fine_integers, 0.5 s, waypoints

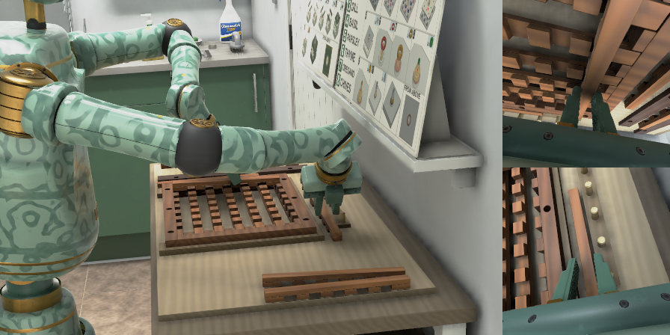R 620 -104 46, 1 60 -80, 100 -1 1, 24. L 458 124 60, 47 4 -88, 1 100 5, 17. Base. Camera 300 -1679 606, 10 95 -28, 99 -12 -5
62008,-10363,4606,-18628,-18548,-6254,2368,45813,12434,5956,247,26507,689,1708,0,0,0

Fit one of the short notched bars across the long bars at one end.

61944,-10372,4035,-18649,-18542,-6203,2368,45916,12426,4958,206,26198,652,0,-9,1,0
